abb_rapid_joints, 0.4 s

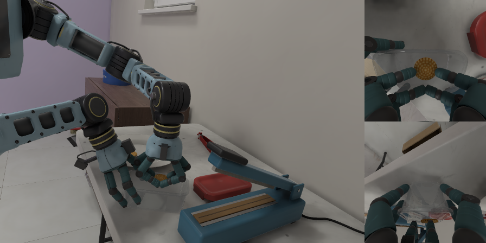R joints 49 7 -80 89 -157 78 152, 472 92 31, 49 15 -86, -31 95 -1, 57, tips 19 -37 131, 19 35 131, -19 49 131, -19 -49 131. L joints 67 20 -77 70 -111 87 64, 537 104 55, 0 0 -100, 96 27 0, 28, tips 19 22 108, 19 -22 109, -19 -5 110, -19 6 110. Torso joints 649. Camera 682 -400 387, -21 93 -30, 96 26 14
T_ROB_R: MoveAbsJ [49.3,6.8,-79.8,89.4,-157.4,77.8,152.2], vmax, fine, tool0;
T_ROB_R: g_MoveTo 56.7;
T_ROB_R: Set_thumb [18.6,-37.4,131.0];
T_ROB_R: Set_index [18.6,35.5,131.3];
T_ROB_R: Set_middle [-18.6,48.8,130.7];
T_ROB_R: Set_ring [-18.6,-48.8,130.8];
T_ROB_L: MoveAbsJ [67.4,20.4,-77.3,70.4,-111.4,87.2,64.0], vmax, fine, tool0;
T_ROB_L: g_MoveTo 28.2;
T_ROB_L: Set_thumb [18.6,22.5,108.3];
T_ROB_L: Set_index [18.6,-21.9,108.7];
T_ROB_L: Set_middle [-18.6,-5.4,110.0];
T_ROB_L: Set_ring [-18.6,6.3,110.0];
Set_torso [649.0];

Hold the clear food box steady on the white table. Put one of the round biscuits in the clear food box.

T_ROB_R: g_MoveTo 56.6;
T_ROB_R: Set_thumb [18.6,-37.7,131.0];
T_ROB_R: Set_index [18.6,35.7,131.3];
T_ROB_R: Set_middle [-18.6,38.1,131.6];
T_ROB_R: Set_ring [-18.6,-37.4,131.7];
T_ROB_L: MoveAbsJ [63.3,19.3,-79.5,67.9,-113.8,82.0,63.8], vmax, fine, tool0;
T_ROB_L: g_MoveTo 25.6;
T_ROB_L: Set_thumb [18.6,21.5,107.9];
T_ROB_L: Set_index [18.6,-20.3,107.9];
T_ROB_L: Set_middle [-18.6,-0.8,107.2];
T_ROB_L: Set_ring [-18.6,1.6,106.7];
